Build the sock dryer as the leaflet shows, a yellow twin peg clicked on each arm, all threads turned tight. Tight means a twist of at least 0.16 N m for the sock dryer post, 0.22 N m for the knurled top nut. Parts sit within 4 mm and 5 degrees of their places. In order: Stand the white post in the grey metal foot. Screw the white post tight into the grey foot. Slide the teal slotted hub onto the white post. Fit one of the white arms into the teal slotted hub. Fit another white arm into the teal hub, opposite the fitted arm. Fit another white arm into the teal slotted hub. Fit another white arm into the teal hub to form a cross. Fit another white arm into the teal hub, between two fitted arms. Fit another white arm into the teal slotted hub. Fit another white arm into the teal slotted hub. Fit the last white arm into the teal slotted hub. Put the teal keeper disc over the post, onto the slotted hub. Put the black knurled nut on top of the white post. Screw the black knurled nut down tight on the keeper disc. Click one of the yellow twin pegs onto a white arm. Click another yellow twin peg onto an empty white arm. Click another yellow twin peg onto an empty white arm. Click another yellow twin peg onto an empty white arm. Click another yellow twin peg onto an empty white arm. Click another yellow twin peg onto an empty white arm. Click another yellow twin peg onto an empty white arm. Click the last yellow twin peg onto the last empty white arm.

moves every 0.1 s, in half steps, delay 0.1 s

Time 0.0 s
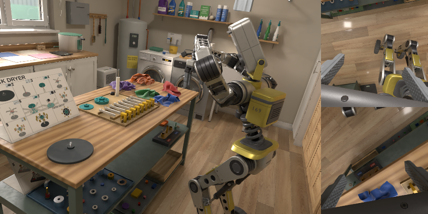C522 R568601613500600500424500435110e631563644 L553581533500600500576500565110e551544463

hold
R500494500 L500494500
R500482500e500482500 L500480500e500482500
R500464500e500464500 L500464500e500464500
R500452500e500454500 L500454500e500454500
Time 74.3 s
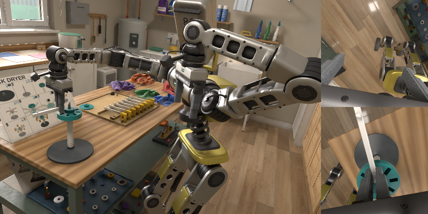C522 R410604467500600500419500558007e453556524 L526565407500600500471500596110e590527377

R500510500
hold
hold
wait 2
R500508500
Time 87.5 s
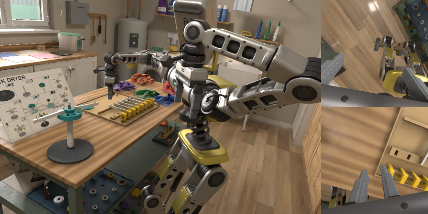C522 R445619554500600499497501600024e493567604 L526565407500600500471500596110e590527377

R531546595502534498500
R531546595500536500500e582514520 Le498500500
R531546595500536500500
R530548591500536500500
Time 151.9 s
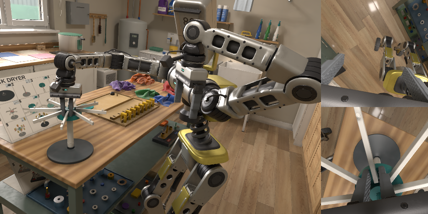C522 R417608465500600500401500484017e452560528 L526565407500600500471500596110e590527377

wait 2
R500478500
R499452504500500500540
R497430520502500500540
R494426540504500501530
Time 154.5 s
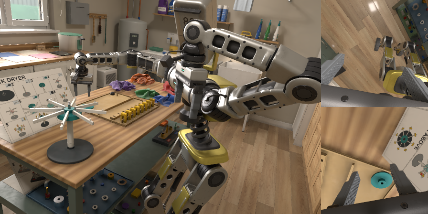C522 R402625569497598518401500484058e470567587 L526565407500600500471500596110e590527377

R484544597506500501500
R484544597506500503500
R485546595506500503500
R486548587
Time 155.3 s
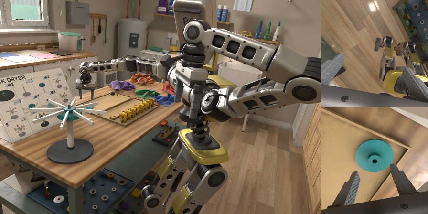C522 R397644602497597524401500484058e469575585 L526565407500600500471500596110e590527377

hold
hold
hold
hold
R498524500
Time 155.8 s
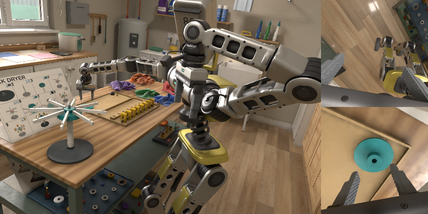C522 R397644602496597524401500484058e469575585 L526565407500600500471500596110e590527377

R498548500
R498554500
R498544500
R500524500
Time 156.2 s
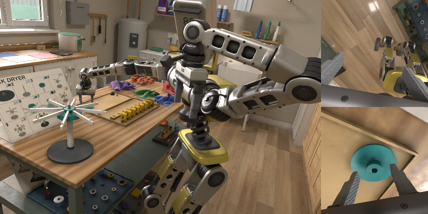C522 R396654602496597524401500484058e467579582 L526565407500600500471500596110e590527377

hold
R500500500
hold
R500500500500500500460
R500500502500500500460
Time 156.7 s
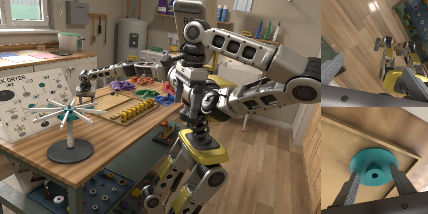C522 R396655602496597524401500484057e467580581 L526565407500600500471500596110e590527377

R500500502500500500460
R500500500500500500490
R500500498500500500490
R500500500500500500490
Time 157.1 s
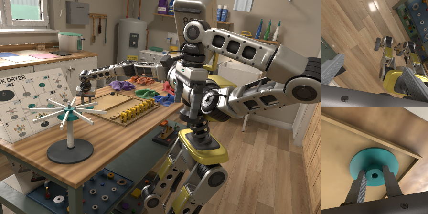C522 R396655602496597524401500484031e467580581 L526565407500600500471500596110e590527377

hold
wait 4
R500472498
R501442494e511464522
R502418482e516454527
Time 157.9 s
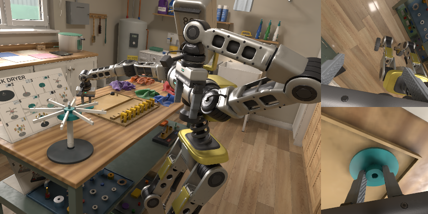C522 R396651602496597524401500484031e468576584 L526565407500600500471500596110e590527377

R507408465e515452524
R507408447e516462518
R512418431e510472514
R513428419e504474503
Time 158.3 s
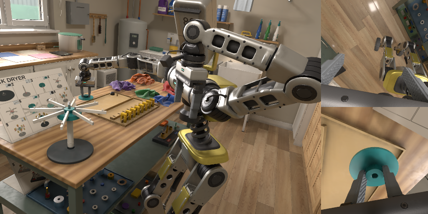C522 R397634595496597524401500484031e471569588 L526565407500600500471500596110e590527377

R514434415
R514436411
R513436409
R513438409
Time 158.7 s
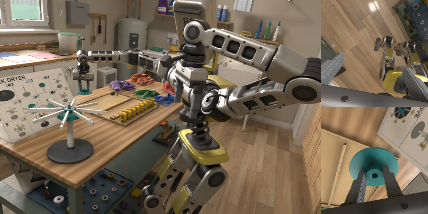C522 R400619577496597524401500484031e471564587 L526565407500600500471500596110e590527377

R513440409
R515442409
R515444407
R516452403
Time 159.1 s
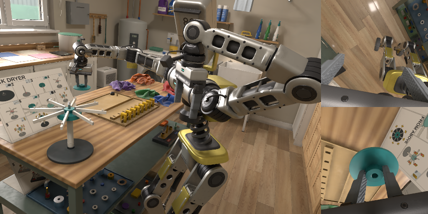C522 R404604555496597524401500484031e465559580 L526565407500600500471500596110e590527377

R516456399
R516464397e474470444
R516470397e476460438
R517476395e481452433
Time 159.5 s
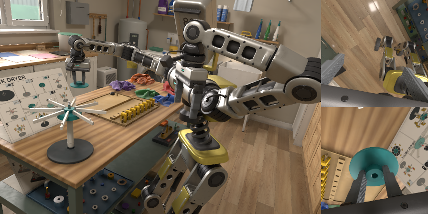C522 R407596535496597524401500484031e461554571 L526565407500600500471500596110e590527377

R517480393e482462427
R517486393e482478425
R515494393e483486419
R517498391e490480414
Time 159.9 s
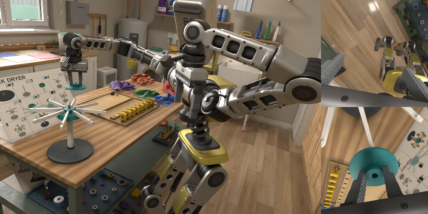C522 R411592510496597524401500484031e456546551 L526565407500600500471500596110e590527377

R517500391e494484410
R517500393e497494407
R516500399
R513500419
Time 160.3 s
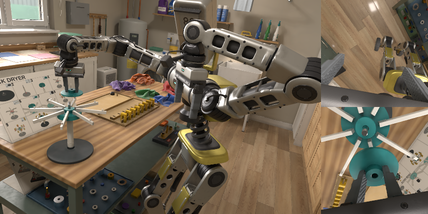C522 R414592486497597524401500484031e455544531 L526565407500600500471500596110e590527377

R510500443
R504500470
hold
hold
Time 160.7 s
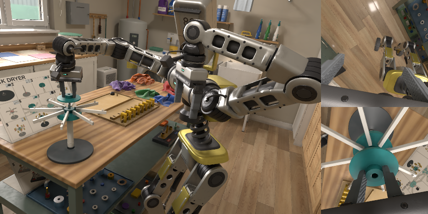C522 R416592476496597524401500484031e456545524 L526565407500600500471500596110e590527377

hold
R500512502
R498526502
R498528502
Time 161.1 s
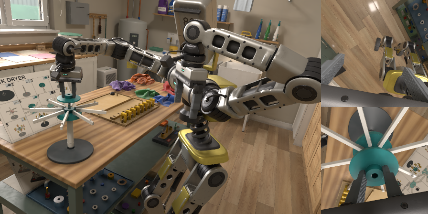C522 R416593476496597523401500484031e456545524 L526565407500600500471500596110e590527377

R500520500
R500512500
R500504500
hold
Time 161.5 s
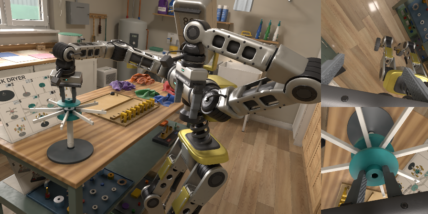C522 R416597476496597524401500484031e455547525 L526565407500600500471500596110e590527377

hold
R500514500
R500526500
R500528500
R498522500500500500515
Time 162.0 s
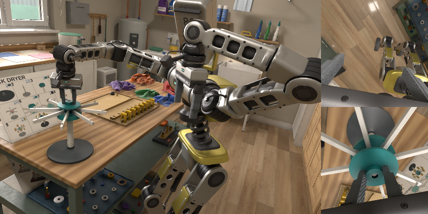C522 R416600476496597524401500484031e455549525 L526565407500600500471500596110e590527377

R500514502
hold
R500502500
hold
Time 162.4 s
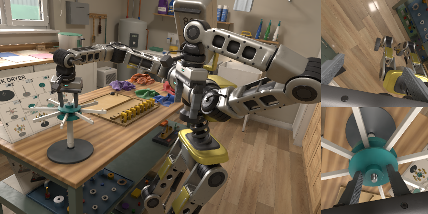C522 R416603476496597523401500484046e454550525 L526565407500600500471500596110e590527377

hold
R500480500
R500458500
R500446500
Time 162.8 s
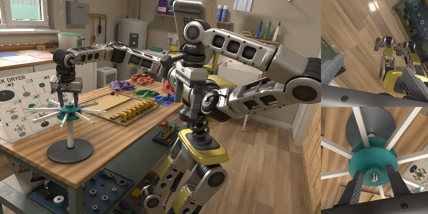C522 R415602476496597524401500484046e454549525 L526565407500600500471500596110e590527377

R500452500
R500472500
hold
R500500500
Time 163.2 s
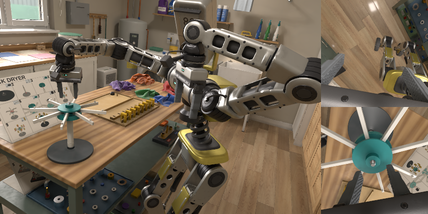C522 R415592476496597524401500484046e456545524 L526565407500600500471500596110e590527377

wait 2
B500500505
B500500514
B500500525
R500500498 B500500534
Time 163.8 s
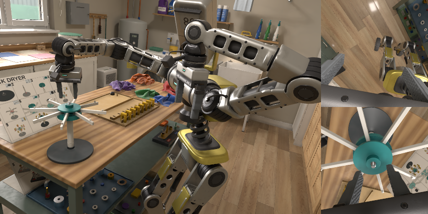C522 R416592474496597523402500482046e455545522 L528565407500600500469500595110e592527378

B500500543
R502500498 L502500500 B500500551
R502500498 B500500559
B500500566
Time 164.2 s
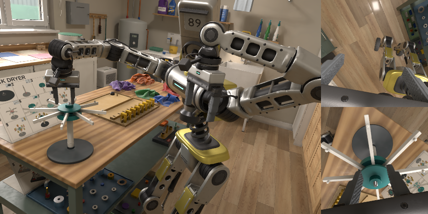C522 R419592456493597523404500470046e452545509 L538565404500600500458500591110e605527383

B500500571
R500500498 B500500575
B500500578
B500500580
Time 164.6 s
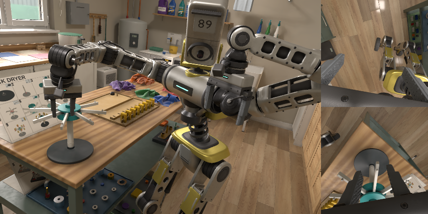C522 R430592425488597521414500448046e450545481 L559565403500600500437500578110e631527401

L502500500 B500500581
B500500581
B500500579
B500500575
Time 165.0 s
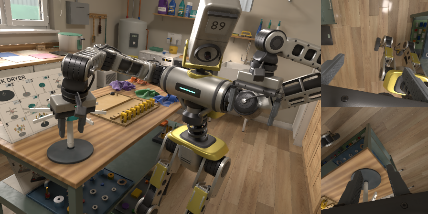C522 R449592397483597517429500429046e455545456 L579565406500600500420500560110e650528422

B500500570
B500500564
B500500558
B500500551
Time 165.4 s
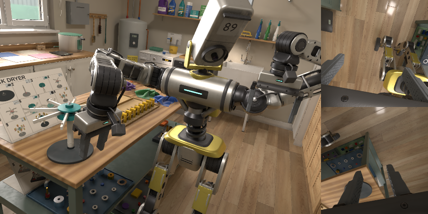C522 R470592377480597513445500416046e463545437 L596565413500600500410500543110e661528442

R498500502 L498500498 B500500542
B500500533
B500500524
R498500500 B500500514
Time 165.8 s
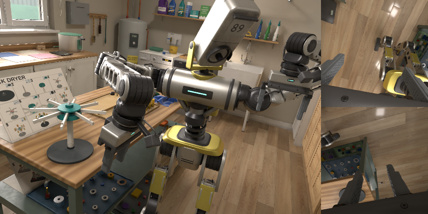C522 R483592369479597511455500411046e467545429 L603565418500600500405500532110e665527452

L498500500
hold
R498500502
hold
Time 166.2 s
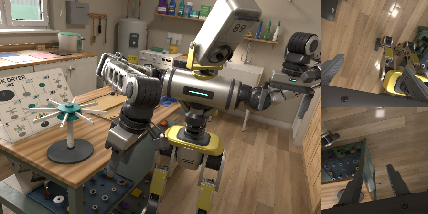C522 R485592367478597510457500410046e468545427 L605565419500600500405500530110e665527455

hold
hold
B499500500
B496500499
B493500498
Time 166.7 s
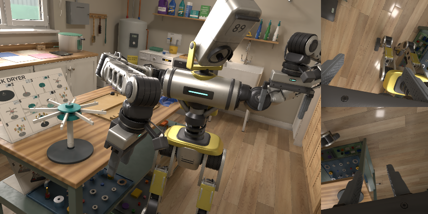C522 R485592367478597510457500410046e468545428 L605565419500600500405500530110e665527455

hold
hold
B499500500
B498500499
